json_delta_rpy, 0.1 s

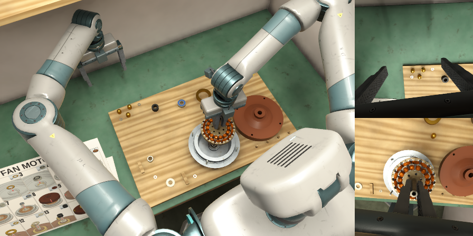R 402 -82 166, 0 0 -100, -7 -100 0, 15. L 747 201 178, 0 0 -100, 11 -99 0, 128. Base. Camera 21 214 1128, 42 -16 -89, -41 -91 -3

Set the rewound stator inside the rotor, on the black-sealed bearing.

{"right": {"position": {"x": -1.6, "y": 0.9, "z": -1.2}, "grip": 0.00}}
